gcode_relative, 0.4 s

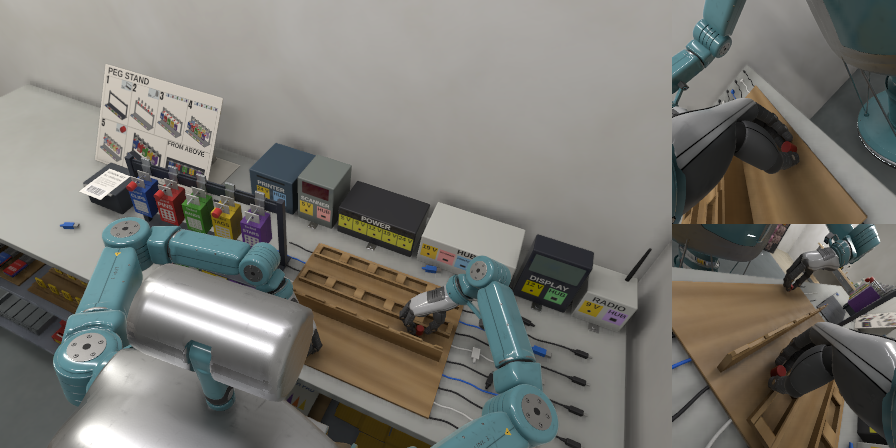R 553 -205 25, 0 0 -100, -30 95 0, 20, tips 15 29 125, 21 63 125, 4 64 125. L 390 28 24, 0 0 -100, 16 99 0, 18, tips 15 -30 124, 21 -64 125, 4 -64 125. Base. Camera -101 -234 948, 67 26 -70, 40 -91 5

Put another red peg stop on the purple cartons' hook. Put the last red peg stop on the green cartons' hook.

T1 G91 G1 X0.0 Y0.0 Z0.0 A0.0 B0.0 C0.0 S13.3
T1 M100 (thumb) -0.2 5.4 -1.0
T1 M100 (index) 0.1 -3.9 -0.5
T1 M100 (middle) -0.2 -2.7 0.0
T2 G91 G1 X0.0 Y0.0 Z-0.9 A0.0 B0.0 C0.0 S13.0
T2 M100 (thumb) 0.1 -4.8 -0.1
T2 M100 (index) 0.0 2.0 0.2
T2 M100 (middle) 0.0 3.4 0.0
